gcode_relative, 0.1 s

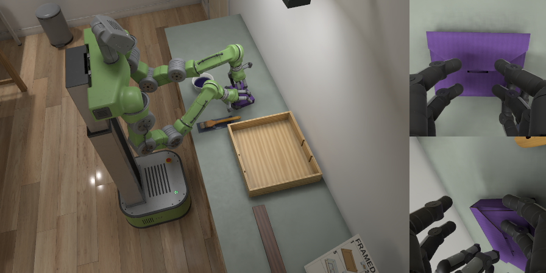R 622 -29 61, 74 9 -67, -66 31 -68, 60, tips 18 -38 147, 18 38 147, -18 38 147, -18 -38 147. L 622 64 78, 12 2 -99, 16 -99 0, 39, tips 19 27 146, 18 -27 146, -18 -27 147, -18 27 147. Base. Camera 197 -1199 1429, 10 59 -80, 97 -25 -7

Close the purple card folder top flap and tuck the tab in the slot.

T1 G91 G1 X-0.8 Y-0.9 Z7.8 A0.0 B0.0 C0.0 S66.9
T1 M100 (thumb) 0.0 -3.2 0.0
T1 M100 (index) 0.0 3.4 -0.2
T1 M100 (middle) 0.0 3.0 0.0
T1 M100 (ring) 0.0 -2.7 0.0
T2 G91 G1 X-3.4 Y6.7 Z5.9 A0.2 B-1.5 C0.5 S56.3
T2 M100 (thumb) 0.0 5.0 0.0
T2 M100 (index) 0.0 -6.0 0.0
T2 M100 (middle) 0.0 -5.0 0.0
T2 M100 (ring) 0.0 5.0 0.0
